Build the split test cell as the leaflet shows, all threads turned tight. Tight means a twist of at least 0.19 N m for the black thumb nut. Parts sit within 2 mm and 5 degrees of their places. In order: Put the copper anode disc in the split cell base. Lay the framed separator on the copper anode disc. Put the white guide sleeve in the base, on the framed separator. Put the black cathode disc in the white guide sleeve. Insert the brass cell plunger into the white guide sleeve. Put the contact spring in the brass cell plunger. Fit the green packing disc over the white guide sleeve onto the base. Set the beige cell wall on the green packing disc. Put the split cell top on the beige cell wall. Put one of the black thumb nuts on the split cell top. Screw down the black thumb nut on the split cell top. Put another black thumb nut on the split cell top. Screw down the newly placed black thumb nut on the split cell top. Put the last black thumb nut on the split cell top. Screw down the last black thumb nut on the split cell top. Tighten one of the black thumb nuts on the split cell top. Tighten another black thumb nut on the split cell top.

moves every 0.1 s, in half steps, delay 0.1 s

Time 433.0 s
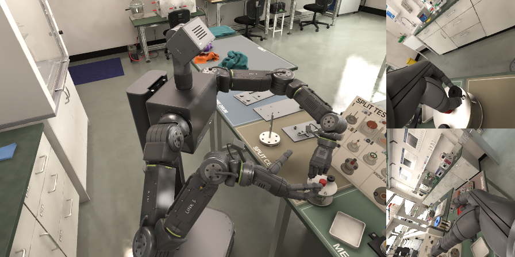C537 R555610351592495540540528412081t513490603i518589604m503590605r489590602l476588586e460663340 L598684413499600499557501582012t513478604i513445605m506462553r491464547l482465543e585629498

L501498508
hold
hold
hold
hold
L498502502
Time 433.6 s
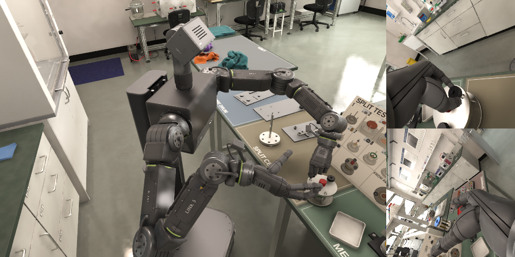C537 R555610351592495540540528412081t513490603i518589604m503590605r489590602l476588586e460663340 L598683413499600499557501582012t513478604i513445605m506462553r491464547l482465543e585629498

L496504501
L496508501
L498510502
L498512502
L500512502
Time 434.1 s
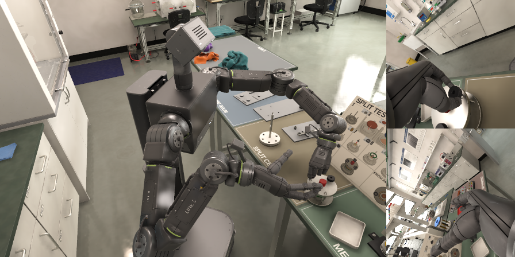C537 R555610351592495540540527412081t513490603i518589604m503590605r489590602l476588586e460663340 L598685413499600499557501582012t513478604i513445605m506462553r491464547l482465543e585630498

L498512502
L498510502
L497510504
L499510504
hold
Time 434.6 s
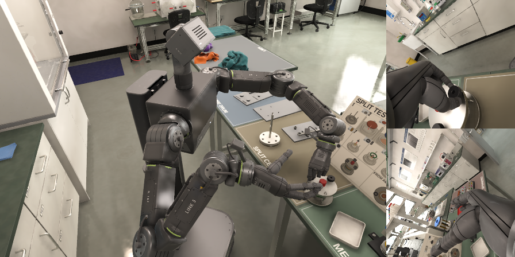C537 R555610351592495540540527412081t513490603i518589604m503590605r489590602l476588586e460663340 L598688413500600499557501582012t513478604i513445605m506462553r491464547l482465543e585631498

L498494502
L498492502
hold
hold
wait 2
Lt501494498i501506498m500500501r500500501l500500501
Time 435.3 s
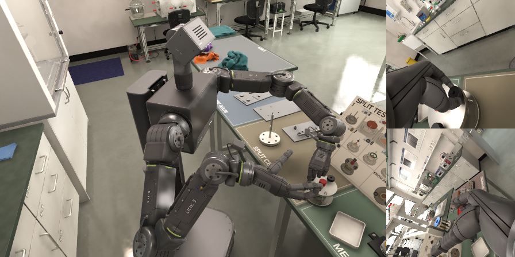C537 R555610351592495540540527412081t513490603i518589604m503590605r489590602l476588586e460663340 L598687413499600499557501582012t513478604i513445605m506462553r491464547l482465543e585631498

Lt500504500i500496500m500500502
Lt500505500i500495500r500501502l500501502
Li499496500m500500502
Lt501502500m500500502r500501502
Ll501500501
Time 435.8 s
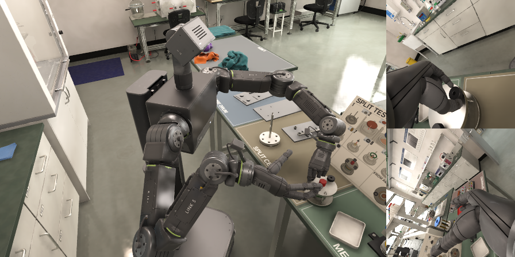C537 R555610351592495540540528412081t513490603i518589604m503590605r489590602l476588586e460663340 L598687413499600499557501582019t513482604i512440605m506462556r491465549l481466545e585631498

Lt501499500i500502500m500500502l501500501
Lt501494499i501506499r500500501
Lt501487498i502513498l500500501
Lt500484497i502516497
Lt497486497i502514497m500500501
Lr500500501
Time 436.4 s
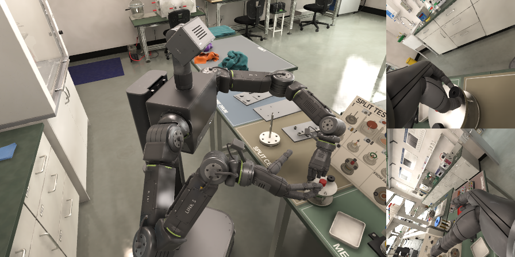C537 R555610351592495540540527412081t513490603i518589604m503590605r489590602l476588586e460663340 L598687413499600499557501582012t514478604i512445605m506462557r491465551l482466546e585631498

Lt497486497i503514496
Lt498485496i504514495l501500501
Lt498484496i504515495
Lt499483497i503515495
Lt501482497i502515495
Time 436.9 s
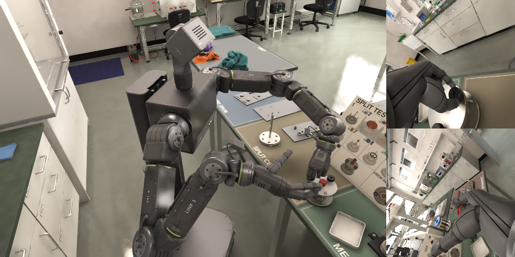C537 R555610351592495540540527412081t513490603i518589604m503590605r489590602l476588586e460663340 L598687413499600499557501582010t506477604i518447605m506462558r491465552l482466547e585631498

Lt502482498i500515496
Li498515496
Lt497498500i503501500
Lt495501500i504498500
Li504497500
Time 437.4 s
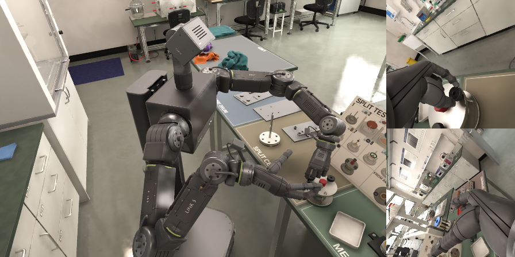C537 R555610352592495540540527412081t513490603i518589604m503590605r489590602l476588586e460663340 L598687413499600499557501582006t500474605i525450606m506462558r492465552l482466547e585631498

Lt501504500i500495500
Lt508507500i493493500
Lt514507500i487493500
Lt514505500i487496500
Lt509499499i492502499
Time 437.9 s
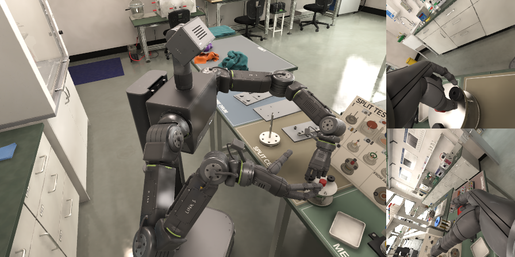C537 R555610351592495540540527412081t513490603i518589604m503590605r489590602l476588586e460663340 L598687413499600499557501582017t508481605i517441606m506462558r492465552l482466547e585631498

Lt504491498i498510498
Lt501485497i501516497
Lt497485497i502515497
hold
Lt497485496i503514495
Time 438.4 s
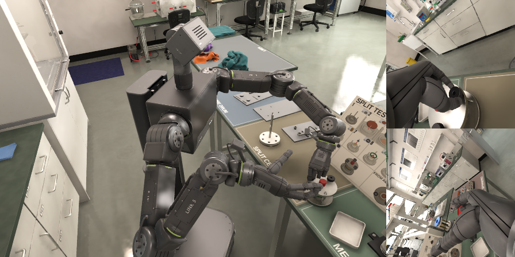C537 R555610351592495540540527412081t513490603i518589604m503590605r489590602l476588586e460663340 L598687413499600499557501582012t513478605i512445606m506462558r492465552l482466547e585631498

Lt498485496i504514495
Lt498484496i504515495
Lt498483496i503515495
Lt499482497i502515496
Lt500482497i501515495
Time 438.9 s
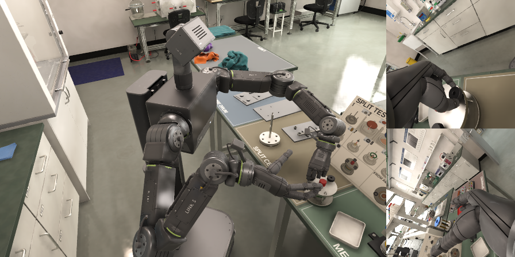C537 R555610351592495540540527412081t513490603i518589604m503590605r489590602l476588586e460663340 L598687413499600499557501582010t506477604i518447605m506462558r492465552l482466547e585631498

Lt502482497i500515495
Lt497496500i504503500
Lt496499500i505500500
Lt495501500i504498500
Lt498503500i501496500
